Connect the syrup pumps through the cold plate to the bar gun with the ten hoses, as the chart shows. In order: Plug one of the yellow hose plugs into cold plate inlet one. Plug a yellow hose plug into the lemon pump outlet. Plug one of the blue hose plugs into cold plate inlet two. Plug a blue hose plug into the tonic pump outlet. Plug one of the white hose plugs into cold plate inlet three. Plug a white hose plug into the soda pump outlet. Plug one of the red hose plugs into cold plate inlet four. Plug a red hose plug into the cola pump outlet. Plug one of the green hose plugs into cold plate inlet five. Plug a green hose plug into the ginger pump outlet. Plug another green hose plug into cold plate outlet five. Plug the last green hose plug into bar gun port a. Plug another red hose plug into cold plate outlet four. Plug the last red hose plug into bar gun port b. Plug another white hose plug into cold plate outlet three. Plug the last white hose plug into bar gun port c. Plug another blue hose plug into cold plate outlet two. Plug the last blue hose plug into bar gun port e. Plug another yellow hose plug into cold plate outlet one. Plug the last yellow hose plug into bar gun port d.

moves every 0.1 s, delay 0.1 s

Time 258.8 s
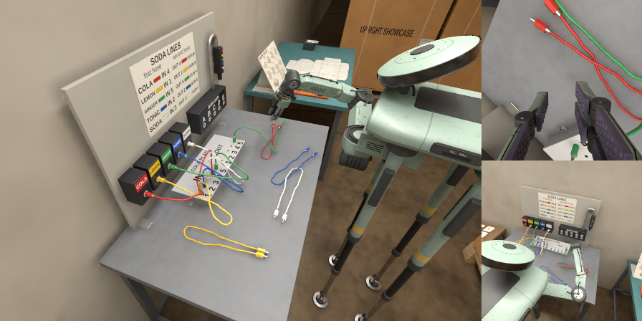C542 R545689557471592526529534411032e648659537

R517501525489538504500
R516501524490537503524
R516500525490538503500e499494499
R516500525491539503500e498492499
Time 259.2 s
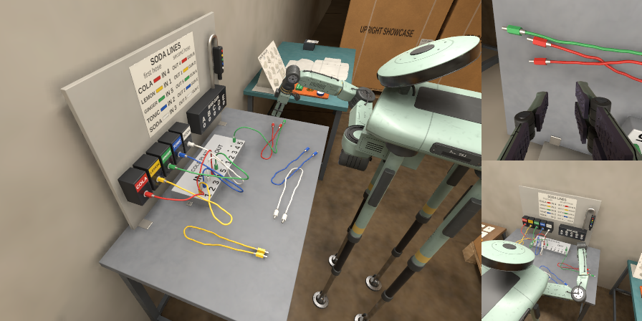C542 R551689567480595523475518405034e649657537

R516501525492539503500e498492499
R516501524493539502500
R516502525494539502500
R516502525495539502500
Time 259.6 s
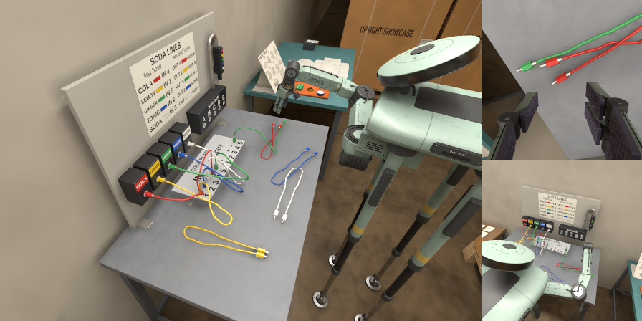C542 R558689578489597520427506432056e647654536

R516505524495539502500e494496501
R515507523496539501500e493495501
R513512521497540501500e492498502
R511519516498540501500e493503503
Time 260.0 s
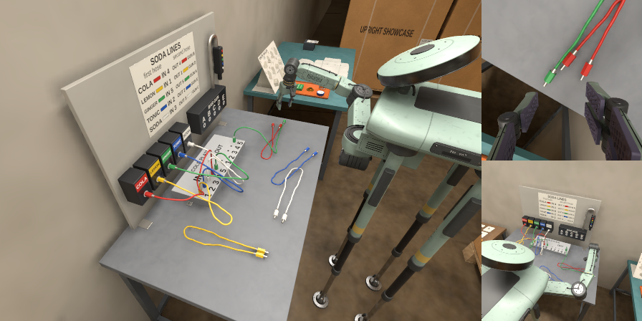C542 R565692588498598517401501483056e645653537

R507526510499533500500e495507503
R504531506500525500500
R502528503501515500500
R501520500501507500500
